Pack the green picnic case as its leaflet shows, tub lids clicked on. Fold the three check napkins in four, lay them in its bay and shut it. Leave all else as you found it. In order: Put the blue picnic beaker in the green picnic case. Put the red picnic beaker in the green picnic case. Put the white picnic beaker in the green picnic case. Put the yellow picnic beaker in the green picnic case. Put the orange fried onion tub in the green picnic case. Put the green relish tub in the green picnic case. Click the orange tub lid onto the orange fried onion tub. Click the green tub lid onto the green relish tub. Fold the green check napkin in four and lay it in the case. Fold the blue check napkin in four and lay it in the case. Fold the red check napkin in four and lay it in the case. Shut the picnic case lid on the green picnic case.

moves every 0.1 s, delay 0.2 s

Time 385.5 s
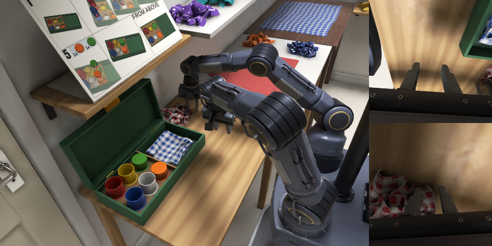C540 R492701509497600501598503483032e559620469 L522674442515595527412500548039e539594356

hold
R501500500
R501502500
R501503500
R501504500
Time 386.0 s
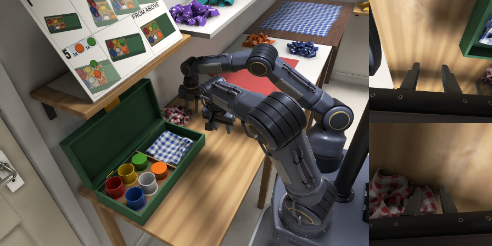C540 R492702509496600501599504483032e558620469 L522674442515595528412500548039e539594356

R501504500
R501504499
R501503499
R501499500
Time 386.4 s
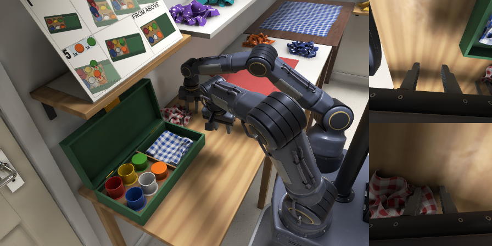C540 R492704509496600501599504483031e558621470 L522674442515595528412500548039e539594356

hold
hold
hold
hold
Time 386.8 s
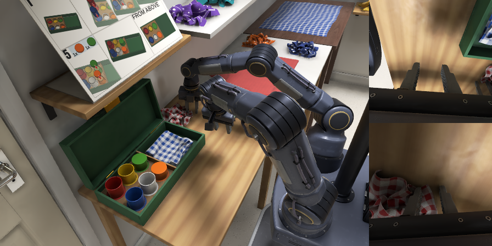C540 R492704509496600501599504483032e558621470 L522674442515595527412500548039e539594356

hold
R501500499
R501501499
R501502499
hold
R501503499
hold
R501502499500499499496
hold
R500503499500500500493
hold
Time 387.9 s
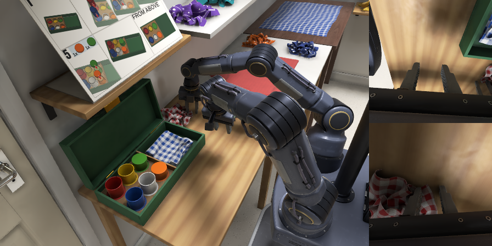C540 R492704509496600501599504484031e558621470 L522674442515595527412500548039e539594356

R501503500500500500496
R501502500500500500500
R501503500500500500496
hold
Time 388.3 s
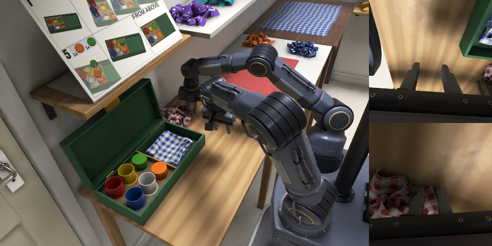C540 R492704509495600501599505484021e558620470 L522674442515595528412500548039e539594356

R501503500500500500497
hold
R501502500500500500496
R500502500
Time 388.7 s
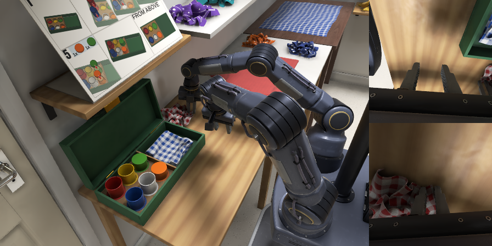C540 R491704509494600501598506484014e558620470 L522674442515595528412500548039e539594356

R500503499500500500497
R500503500500500501500
R501502499500500501495
hold
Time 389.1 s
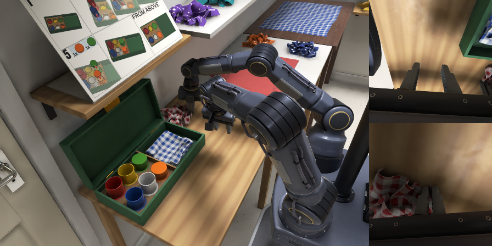C540 R491704509493600501598507484005e559620470 L522674442515595528412500548039e539594356

R501503500
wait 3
R506496500500501498500
R513493501500503496500
R520488502499505495500
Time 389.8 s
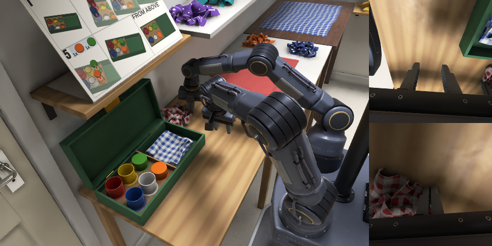C540 R491704509492600501598508484001e559620470 L522674442515595528412500548039e539594356

R526486502498507495500
R529488500499507496500
R530493499500506498500
R531496498500505499500
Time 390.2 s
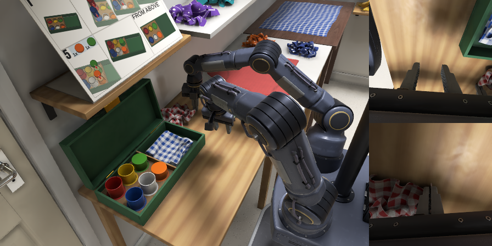C540 R498700510499600500597501477001e562616469 L522674442515595528412500548039e539594356

R532498498500505500500
R531499497500505500500e516484493
R532499498500506500500
R531499498500506500500
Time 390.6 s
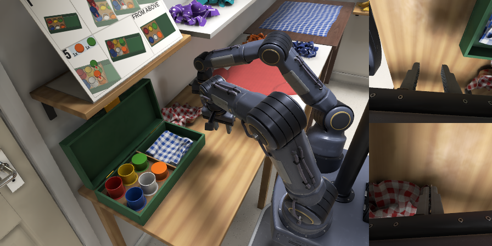C540 R510698510500600500595500470001e569609468 L522674442515595527412500548039e539594356

R531499498500505500500
R531499497500505499500
R532499497500505499500
R531499496500505500500
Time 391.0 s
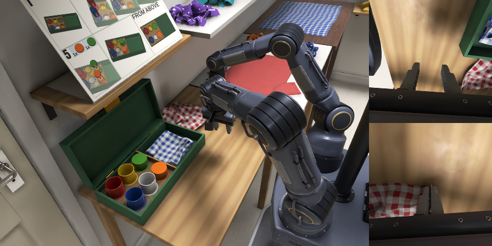C540 R523698510500600500593500462001e577602466 L522674442515595527412500548039e539594356

R531499496500506500500e518489495
R531499494500506500500e518490494
R530499493500506500500e519490495
R530499492500505500500e521490496
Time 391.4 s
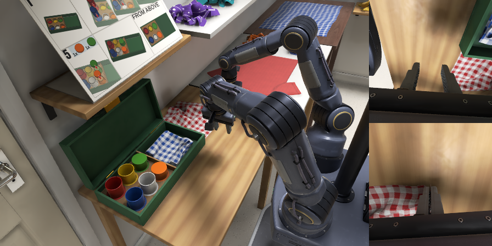C540 R536698509500600500590500456001e586597465 L522674442515595527412500548039e539594356

R530499491500505499500
R530499491500506499500
R530500490500506500500
R530500491500506500500
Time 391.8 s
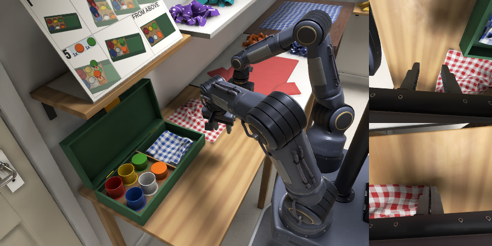C540 R548698507500600500586500449001e595592463 L522674442515595527412500548039e539594356

R530499491500505500500
R527499491500505500500
R523500492500504499500e519497497
R519500494500504499500e514498497
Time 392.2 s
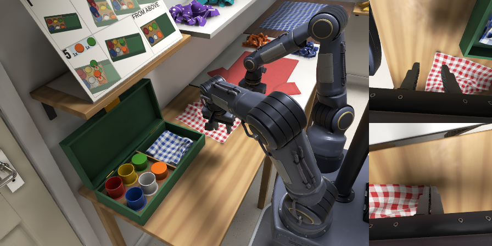C540 R561698504500600500581500442001e606589463 L522674442515595527412500548039e539594356

R513499496e510499499
R507499498e506499500
hold
hold
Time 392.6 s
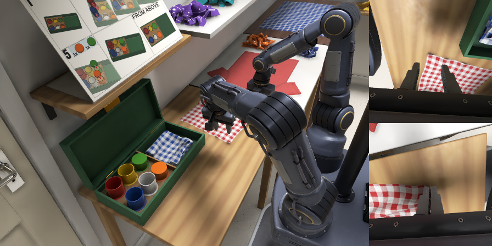C540 R568698501501600500578500438001e614588463 L522674442515595527412500548039e539594356

hold
L503503503498501501500
L505508506497501503500
L507513510495502504500
L509515512493503505500
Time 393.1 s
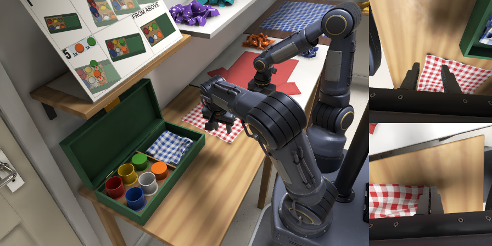C540 R569698501501600500578500438001e614588463 L522675442515595527412500548039e539594357

R501500499499501500500 L510516514492503505500
L510516514492503505500
L509516514493503505500
L509517513493503505497
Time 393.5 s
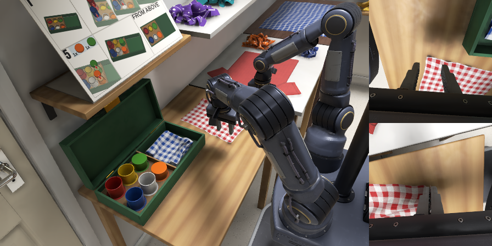C540 R569698501501600500578499438001e614588463 L525681448510598517414500551039e536596366

L509519512493503505500
L507519509494502504500
L505519506496501503500
L504518504498500503500
